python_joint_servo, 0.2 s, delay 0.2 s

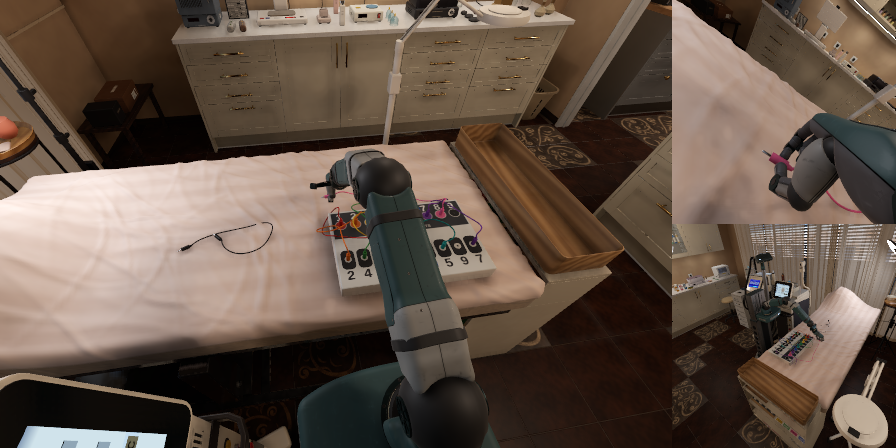R joints 1 63 69 11 10, 789 12 46, 2 11 -99, 99 -15 0, 0, tips 18 34 107, 19 54 109, 7 45 62. Torso joints 620. Base. Head -12 49. Camera 16 156 798, 64 -14 -75, -21 -98 0
arm.servo_j([0.013, 1.092, 1.196, 0.199, 0.176])
arm.gripper.move(0.000)
arm.move_thumb(0.018, 0.034, 0.107)
arm.move_index(0.019, 0.054, 0.109)
arm.move_middle(0.007, 0.045, 0.062)
torso.move(0.620)
base.move(0.000, 0.000, 0.000)
head.move(-0.214, 0.854)

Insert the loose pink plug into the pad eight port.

arm.servo_j([0.042, 0.848, 1.395, 0.248, -0.113])
arm.move_thumb(0.019, 0.049, 0.097)
arm.move_index(0.023, 0.035, 0.095)
arm.move_middle(0.007, 0.045, 0.063)
